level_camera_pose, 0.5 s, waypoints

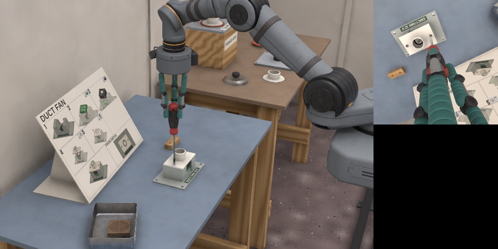R -28 730 1522, 0 100 1, -8 1 -100, 31. Base. Camera 1792, 1 45 89, 100 -2 0
R493683630500600501492501400031 B500500500

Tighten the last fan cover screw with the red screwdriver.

R494682630500600500588500452000
